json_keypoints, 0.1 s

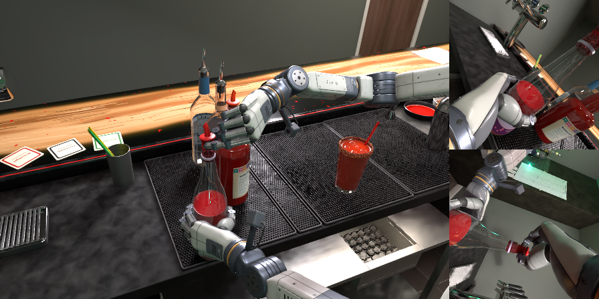R 584 105 313, 81 49 -32, -48 87 10, 6, tips 16 32 124, 15 62 126, 7 45 63, -10 43 56, -22 41 51. L 588 104 126, 37 -90 -23, -92 -38 0, 68, tips 15 -7 124, 21 -91 126, 4 -90 126, -12 -92 122, -28 -90 109. Camera 332 622 682, 33 -76 -56, -92 -39 0
{"right": {"points": [486.8, 46.2, 351.4, 590.6, 93.5, 312.0, 577.8, 116.4, 314.8], "thumb": [15.5, 31.8, 123.9], "index": [15.4, 61.5, 125.7], "middle": [6.6, 45.0, 63.1], "ring": [-9.8, 43.0, 56.1], "little": [-21.8, 41.3, 51.1]}, "left": {"points": [543.3, 212.2, 153.9, 547.2, 87.5, 125.9, 628.9, 121.4, 126.1], "thumb": [15.1, -6.9, 124.4], "index": [20.9, -90.6, 125.7], "middle": [4.0, -90.2, 125.7], "ring": [-12.5, -91.8, 121.8], "little": [-27.6, -89.7, 109.0]}}

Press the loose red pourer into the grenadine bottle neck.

{"right": {"points": [484.9, 47.4, 348.6, 588.3, 96.3, 310.9, 578.5, 113.7, 312.1], "thumb": [15.5, 38.8, 121.9], "index": [16.4, 52.5, 122.6], "middle": [6.6, 45.0, 63.3], "ring": [-10.2, 43.6, 56.1], "little": [-21.1, 40.5, 51.9]}, "left": {"points": [543.2, 212.4, 153.7, 554.1, 90.5, 125.9, 621.8, 118.6, 125.8], "thumb": [13.2, -23.8, 123.4], "index": [20.5, -88.7, 125.9], "middle": [4.9, -80.3, 125.4], "ring": [-12.1, -87.0, 121.9], "little": [-27.7, -88.7, 109.3]}}
